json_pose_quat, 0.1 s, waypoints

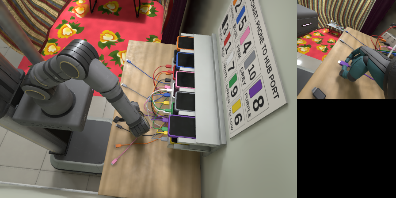R 360 20 22, -41 10 -91, 18 98 2, 3, tips 15 27 90, 16 49 92, 5 37 55. Base. Camera 459 -325 832, -1 46 -89, 99 10 4
{"arm": {"position": [0.360, 0.020, 0.022], "rotation": [0.215, -0.084, -0.973, -0.031], "gripper": 0.003, "thumb": [0.015, 0.027, 0.090], "index": [0.016, 0.049, 0.092], "middle": [0.005, 0.037, 0.055]}, "base": [0.000, 0.000, 0.000]}

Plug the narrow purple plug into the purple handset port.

{"arm": {"position": [0.382, 0.004, 0.094], "rotation": [0.242, -0.158, -0.952, -0.097], "gripper": 0.000, "thumb": [0.015, 0.030, 0.089], "index": [0.016, 0.046, 0.090]}, "base": [0.001, 0.000, 0.000]}
